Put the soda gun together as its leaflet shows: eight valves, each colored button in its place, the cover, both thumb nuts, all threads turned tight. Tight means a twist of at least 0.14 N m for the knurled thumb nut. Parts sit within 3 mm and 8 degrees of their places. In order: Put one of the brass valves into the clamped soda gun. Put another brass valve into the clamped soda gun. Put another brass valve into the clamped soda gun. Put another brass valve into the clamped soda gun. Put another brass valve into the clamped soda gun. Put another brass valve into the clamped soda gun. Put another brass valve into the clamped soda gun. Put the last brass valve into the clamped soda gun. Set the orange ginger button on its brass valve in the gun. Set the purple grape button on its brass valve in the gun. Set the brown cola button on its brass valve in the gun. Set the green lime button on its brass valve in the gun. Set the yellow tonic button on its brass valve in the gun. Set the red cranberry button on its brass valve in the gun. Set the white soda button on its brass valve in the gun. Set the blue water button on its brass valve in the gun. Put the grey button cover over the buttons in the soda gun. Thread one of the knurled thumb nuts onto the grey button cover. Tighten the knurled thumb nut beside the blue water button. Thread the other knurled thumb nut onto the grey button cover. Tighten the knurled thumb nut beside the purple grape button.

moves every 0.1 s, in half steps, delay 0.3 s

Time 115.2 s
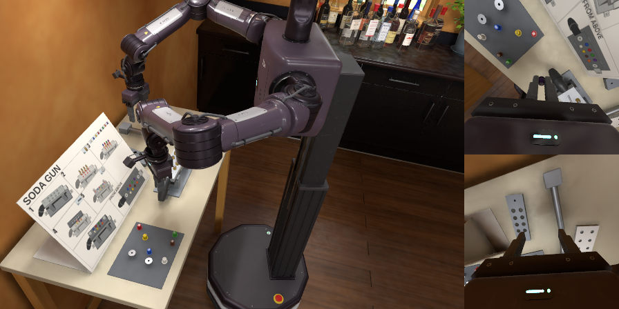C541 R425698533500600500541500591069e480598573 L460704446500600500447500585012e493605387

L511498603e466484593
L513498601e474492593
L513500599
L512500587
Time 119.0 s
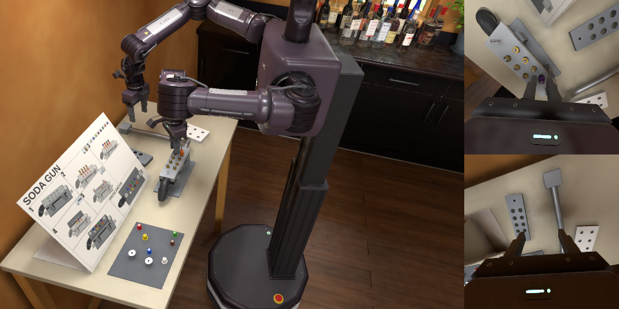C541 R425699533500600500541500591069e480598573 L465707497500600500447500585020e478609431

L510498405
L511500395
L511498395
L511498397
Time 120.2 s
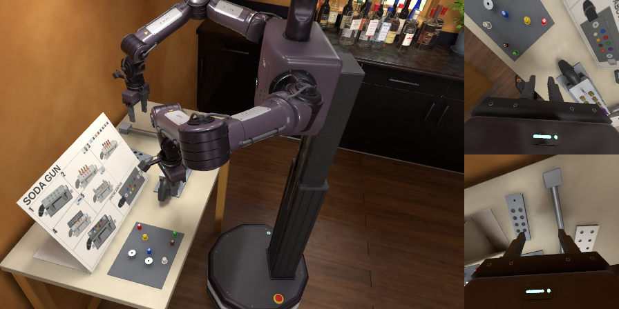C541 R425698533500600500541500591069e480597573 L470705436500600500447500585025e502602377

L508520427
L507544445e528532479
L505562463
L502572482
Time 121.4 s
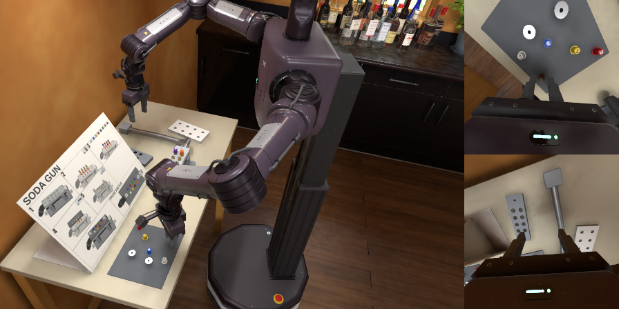C541 R425698532500600500541500591069e480597573 L472727410500600500447500585025e515614367

hold
hold
L502498504
L503498506
L502498504
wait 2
L502508500
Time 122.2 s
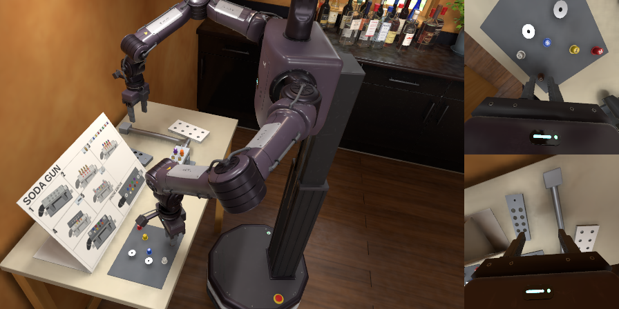C541 R425698532500600500541500591069e480597573 L472727411500600500447500585025e515614367

L504518500
L504522502
L500518502
hold
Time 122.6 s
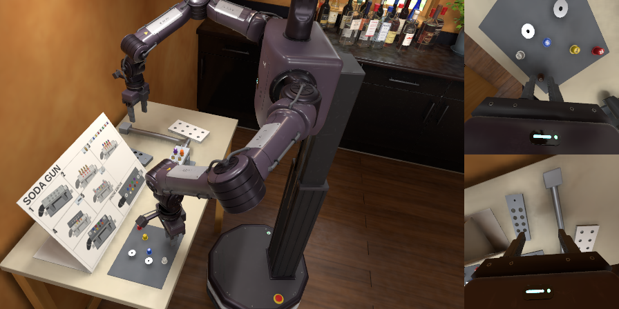C541 R425698532500600500541500591069e480597573 L472729411500600500447500585025e514615367

L502500500
L502498500500500500475
hold
hold
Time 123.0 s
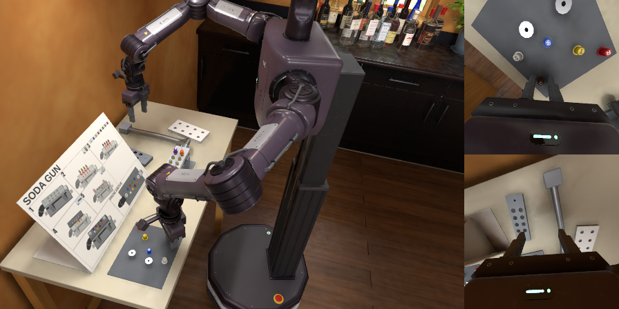C541 R425699532500600500541500591069e480597573 L472732411500600500447500585025e513616368

hold
hold
hold
hold
hold
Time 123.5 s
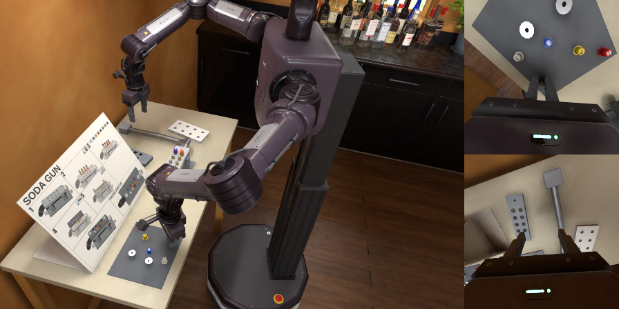C541 R425698532500600500541500591069e480597573 L472732411500600500447500585012e513616368

L502478502
L502452502
L503426506
L503408512
L502408522
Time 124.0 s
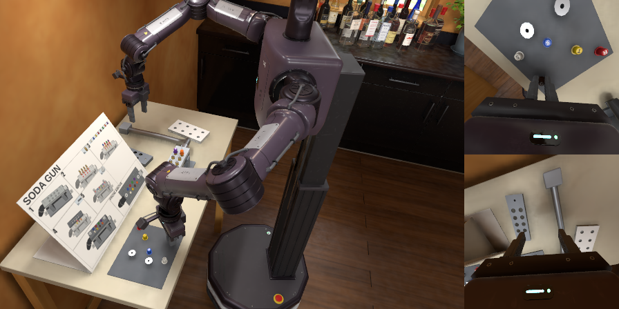C541 R425699532500600500541500591069e480597573 L472729411500600500447500585012e514616368

L501418534e491470507
L500442548e471478517
L499468562e454486528
L499486580e439494539
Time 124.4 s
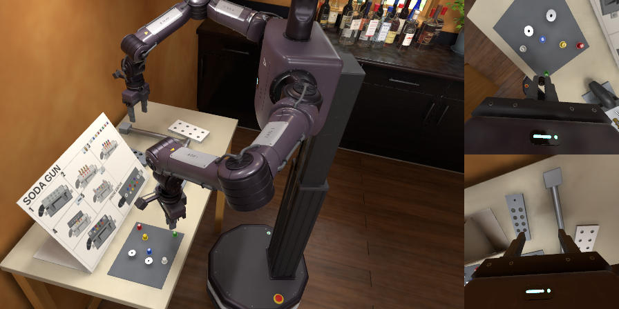C541 R425698532500600500541500591069e480597573 L472710414499600500447500585012e518610365

L498494597e427500555
L499500604e423506565
L499498606e426504573
L499498604e432504576
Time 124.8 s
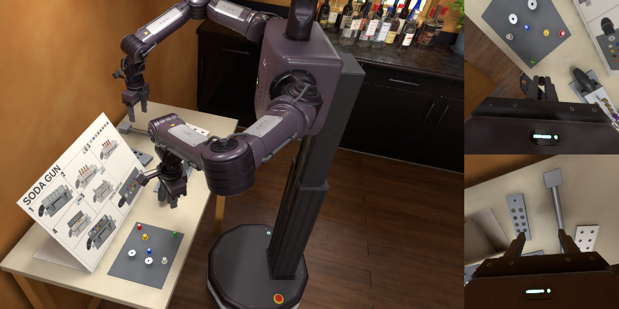C541 R425698532500600500541500591069e480597573 L472704429500600500447500585012e510606370

L499498602
L501500602
L499498602e450494597
L497498603e457482602
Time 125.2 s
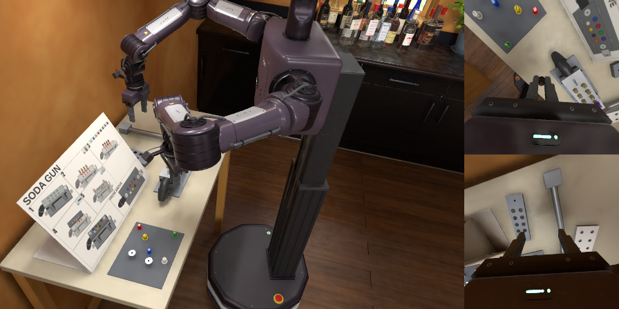C541 R425699533500600500541500591069e480597573 L471704455500600499447501585012e490607391

L497498601e467492599
L500500586
L502504570e486502569
L502510544e492494549
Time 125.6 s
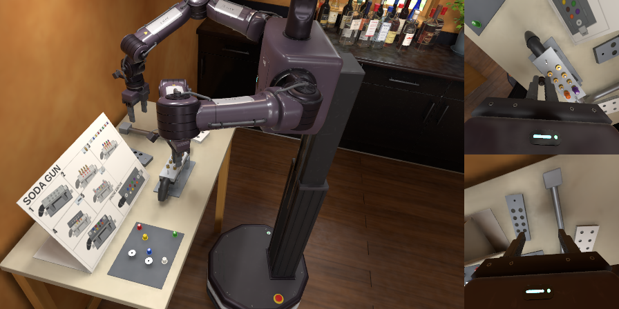C541 R425699533500600500541500591069e480597573 L470704479500600499447501585012e481606412

L500512520e496496528
L500508504e499500512
L502504498
hold
